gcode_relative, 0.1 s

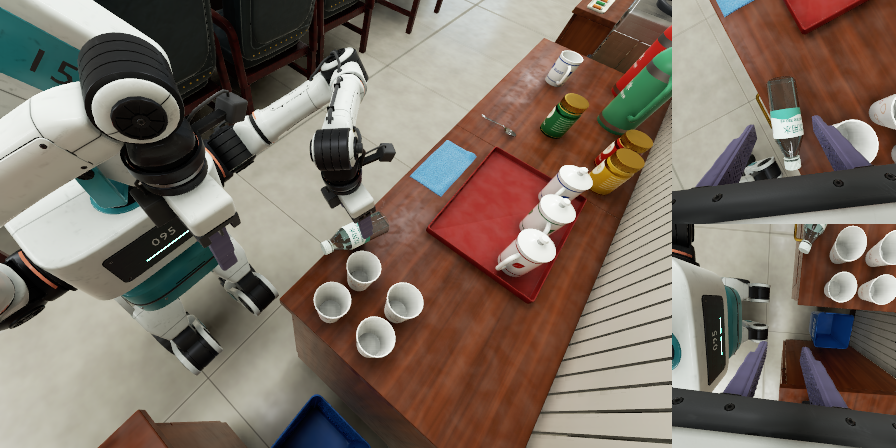R 309 31 1090, 0 0 -100, 100 -7 0, 50. L 373 319 913, 10 29 -95, 94 -34 0, 84. Camera 555 -37 1513, -29 44 -85, 75 65 8

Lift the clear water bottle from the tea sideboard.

T1 G91 G1 X0.0 Y0.0 Z0.0 A0.0 B0.0 C0.0 S49.5
T2 G91 G1 X1.0 Y0.3 Z-10.9 A0.0 B0.1 C0.2 S79.2
